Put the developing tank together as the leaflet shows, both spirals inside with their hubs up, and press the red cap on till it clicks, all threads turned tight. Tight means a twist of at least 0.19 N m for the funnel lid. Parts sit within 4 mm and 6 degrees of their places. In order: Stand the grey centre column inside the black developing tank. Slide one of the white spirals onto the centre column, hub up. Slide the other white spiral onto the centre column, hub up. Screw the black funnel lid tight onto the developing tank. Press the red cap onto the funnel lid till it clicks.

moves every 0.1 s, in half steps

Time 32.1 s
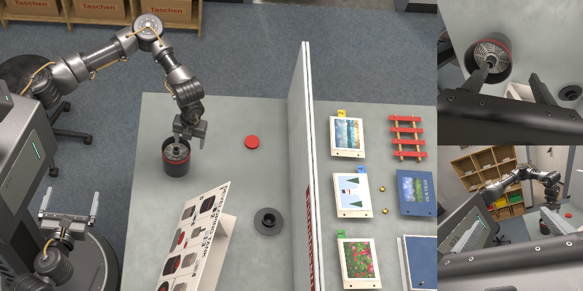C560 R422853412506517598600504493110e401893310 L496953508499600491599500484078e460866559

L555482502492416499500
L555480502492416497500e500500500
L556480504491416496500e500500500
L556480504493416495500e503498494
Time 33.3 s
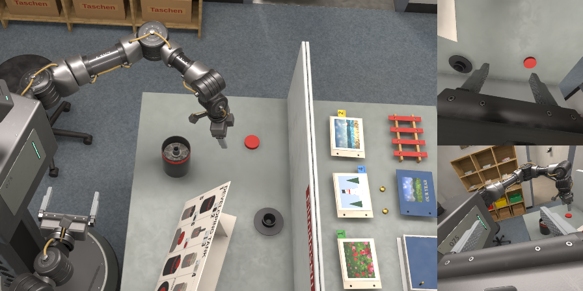C560 R422853412506517598600504493110e401893310 L527942510525597499510498599078e465866550

hold
hold
hold
hold
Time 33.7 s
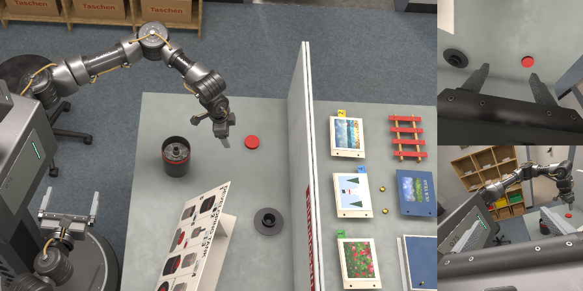C560 R422853412506517598600504493110e401893310 L528942511526597501504498600078e465864549

B504500495
B516500483
B532499465
L510504492 B545498449
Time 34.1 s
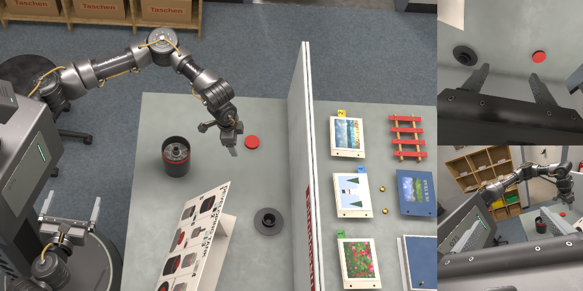C560 R425853406513518598599503487110e401893306 L538941497527596498511499599078e476864542

R517506485 L515506484 B552497441
L508504487 B554497441
B547498450
B534499463
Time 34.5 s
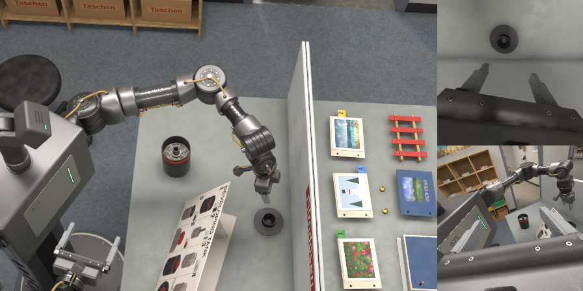C560 R440854383528517595596505471110e396893291 L565943456525597496527498596078e508864511

B516499481
L487494516
L487492518
hold
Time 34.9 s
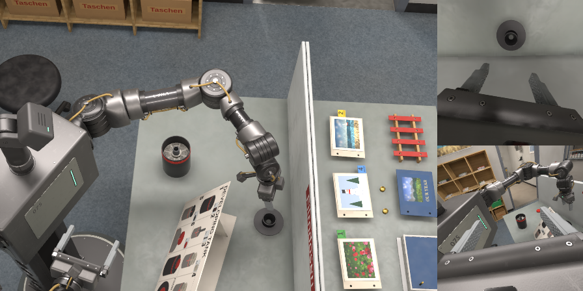C560 R438853383529517594595503470110e394893288 L565942454526597494528498596078e514864505

hold
hold
hold
hold
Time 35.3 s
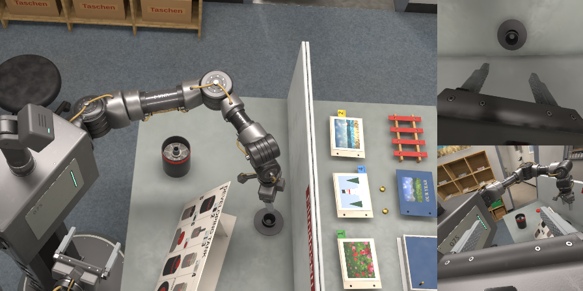C560 R440854381530517594595504469110e394893289 L566943452525597495529498596078e514864505

hold
R492496509
hold
R503502494 L503510496
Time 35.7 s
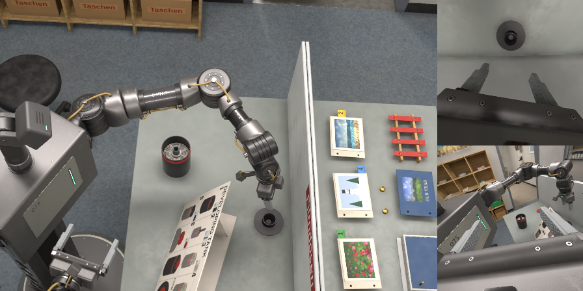C560 R438853383530517594595504469110e394893289 L565942453525597494528498596078e514864505

L505528495
L503552496
L500582498
L500604500
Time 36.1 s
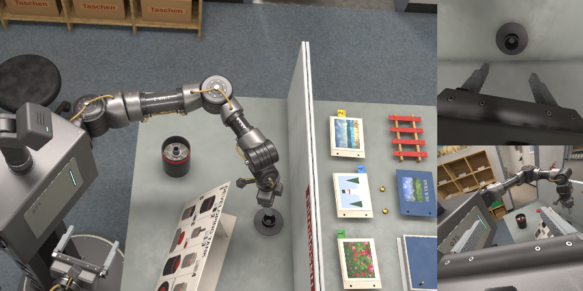C560 R438853382530517594595504469110e394893288 L566954452525597495529498596078e515870504

L502616500
L502604498e503552484
L500578498
L498546498
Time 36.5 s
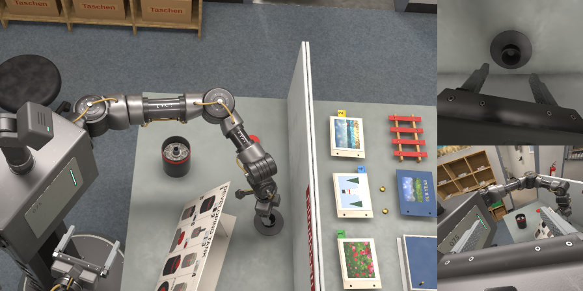C560 R439854382530517594595504469110e394893288 L566973452525597495528498596078e516880500

L498520502
hold
hold
L500500500
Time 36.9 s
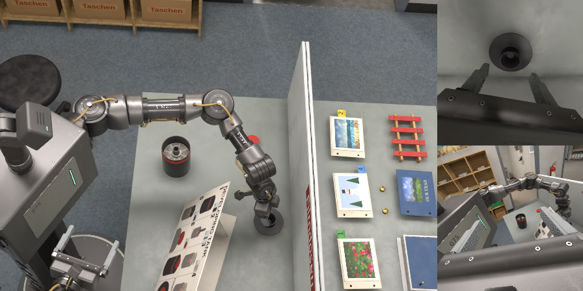C560 R439853382530517594595504469110e394893288 L566975452525597495528498596078e515882500

L500500500500500500488
L500506500501500506500
L500516500503500515500
L502528498506500525500
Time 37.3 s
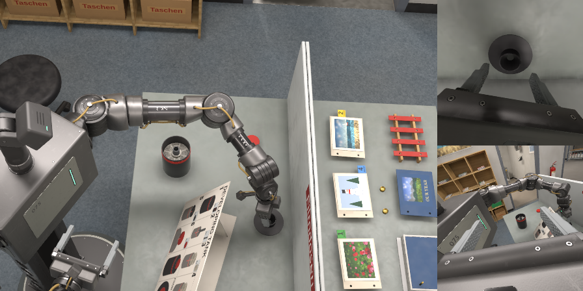C560 R438853382530517594595504469110e394893288 L566977452519598496529499596078e516883498

L504540499508500534500
L505546497507500530500
L503550496506500521500e489544394
L502542500e488538431
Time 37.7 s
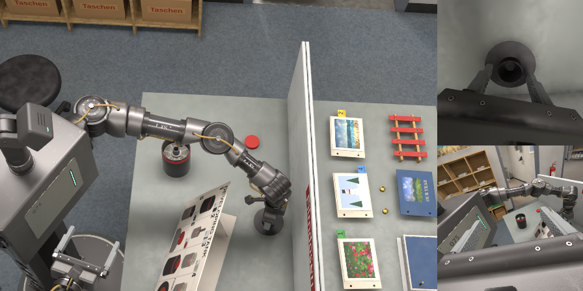C560 R439854382530517594595504469110e394893288 L567986452500600500529500596066e515890477

L502532500502500502500e489528461
L499518504e496514489
hold
hold
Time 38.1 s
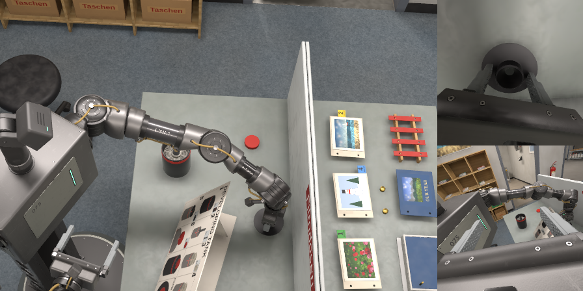C560 R439853382530517594595504469110e394894288 L567990452500600500529500596066e514894472

L502498498500500500460
L500500498500500500460
L500500500500500500460
L500500502500500500460
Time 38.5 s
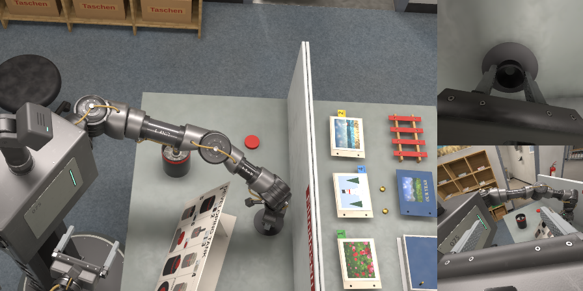C560 R439853382530517594595504469110e394893288 L567990452500600500529500596049e514894472

L500498502500500500460
L500498500500500500490
L500498500500500500490
L500500500500500500490
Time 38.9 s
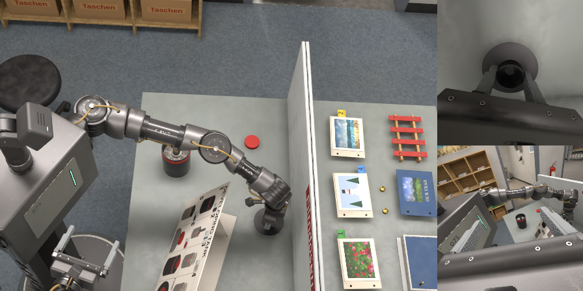C560 R439853382530517594595504469110e394893288 L567990452499600500529500596048e514894472

hold
hold
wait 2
L495490517500504500500
L487476538500508500500
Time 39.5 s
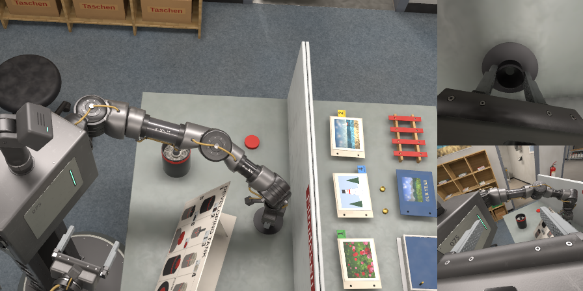C560 R439854382530517594595504469110e394893289 L567989453500600500530500595048e514894474

L476452565498516500500
L461434578498522500500
L447414582500524500500
L436402574500526502500
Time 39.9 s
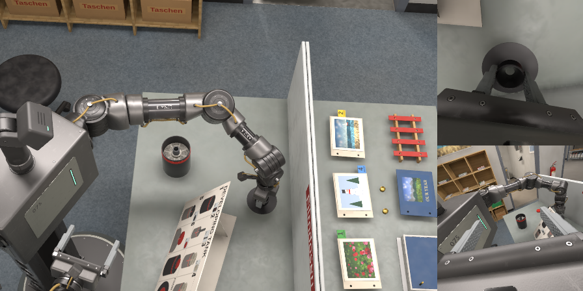C560 R439853383529517594595504469110e394894289 L558975469501600500544500590048e515882500

Re500500500 L431396567500526502500e472426619
L430396563502526502500e464424607
L430398561502524502500e461430593
L435406555502524502500e459440580
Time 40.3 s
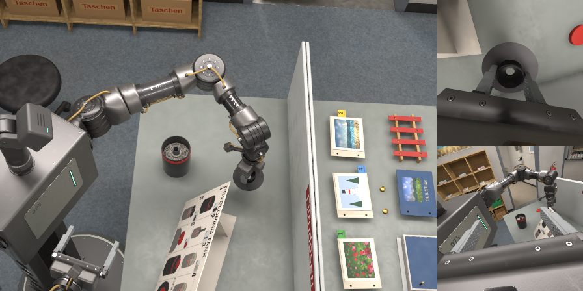C560 R439853382529517594595504469110e394894289 L545954481501600500559500581048e509867523

L449426544500518502500e465448559
L464452530500512502500
L483474515502506502500
L495490505
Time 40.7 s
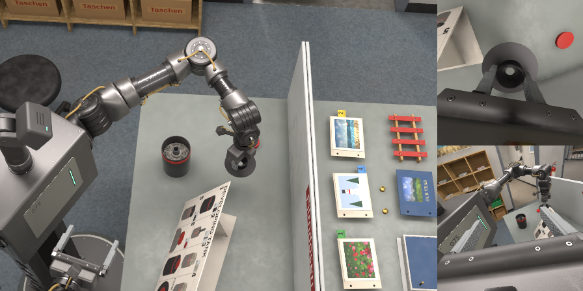C560 R438853382529517594595504469110e394894289 L539945486500600500565500576048e503860532

R502500498
hold
hold
B500500503
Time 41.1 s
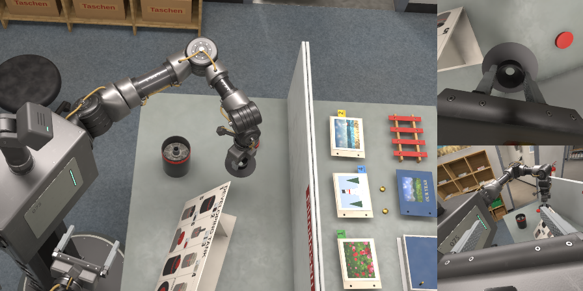C560 R439853382529517594595504469110e394893289 L539946486500600500565500576048e503860532

B500500512
B501500526
R502500502 L499500504 B501500541
B500500555
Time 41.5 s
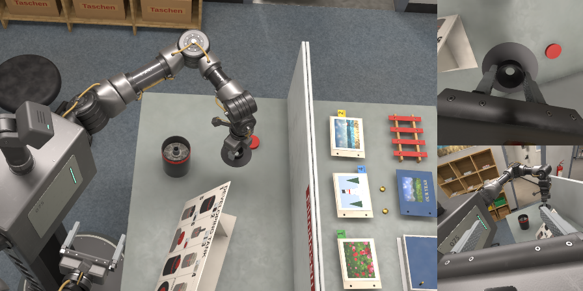C560 R443854387522517596597504477110e404893290 L534945499500600501559500581048e497860540

B500500565
R499498508 L497500506 B500500571
L497498504 B501500575
B501500577
